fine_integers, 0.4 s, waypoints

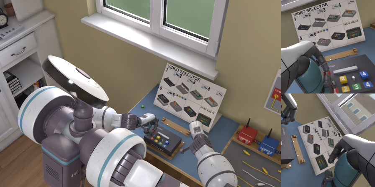R 598 -249 195, 47 -2 -88, 67 65 35, 10, tips 24 37 133, 26 80 136, 9 54 93. L 545 7 89, 17 -27 -95, -98 -16 -12, 2, tips 24 -41 133, 28 -72 135, 9 -55 79. Base. Camera -398 -633 1549, 56 43 -71, 60 -80 -1
59797,-24900,19514,11217,24305,2602,971,2427,3702,13311,2611,7978,13552,875,5446,9260,54487,742,8946,22811,-19669,4608,240,2417,-4086,13306,2759,-7189,13536,870,-5544,7881,0,0,0

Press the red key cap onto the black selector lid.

59757,-24903,19515,11098,24354,2629,1011,2418,3697,13301,2609,7979,13546,876,5449,9273,53519,-90,7628,22525,-19763,4505,0,2528,-4963,12937,2898,-6344,13139,870,-5547,7872,-28,-47,4
